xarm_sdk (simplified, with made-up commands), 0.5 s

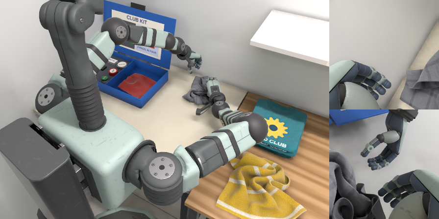R 660 6 48, 59 41 -70, 46 54 70, 42, tips 13 12 104, 17 66 105, 3 67 105, -10 67 102. L 696 118 84, 8 -1 -100, -99 11 -8, 34, tips 13 -16 104, 18 -63 105, 3 -63 105, -11 -63 102. Base. Camera -192 -446 853, 54 46 -70, 64 -77 -1
right.set_servo_cartesian([659.5, 6.2, 48.1, 134.9, 7.3, 132.2])
right.set_gripper_position(439)
right.move_thumb(12.6, 12.4, 104.1)
right.move_index(17.5, 66.5, 105.5)
right.move_middle(3.4, 66.6, 105.1)
right.move_ring(-10.2, 66.7, 101.9)
left.set_servo_cartesian([696.2, 118.0, 84.1, -175.4, -0.1, -96.6])
left.set_gripper_position(358)
left.move_thumb(12.9, -16.3, 104.3)
left.move_index(17.6, -62.8, 105.2)
left.move_middle(3.4, -62.8, 105.3)
left.move_ring(-10.6, -62.9, 101.8)
base.move(0.0, 0.0, 0.0)

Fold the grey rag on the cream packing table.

right.set_servo_cartesian([655.1, -0.4, 49.6, 134.9, 7.3, 132.1])
right.set_gripper_position(275)
right.move_thumb(12.7, 19.7, 104.2)
right.move_index(17.4, 56.8, 105.5)
right.move_middle(3.4, 58.2, 105.1)
right.move_ring(-10.2, 58.4, 102.0)
left.set_servo_cartesian([696.1, 117.9, 84.2, -175.4, -0.1, -96.6])
left.move_thumb(12.8, -16.4, 104.4)
left.move_index(17.6, -63.3, 105.4)
left.move_middle(3.5, -63.0, 105.4)
left.move_ring(-10.5, -62.4, 102.1)
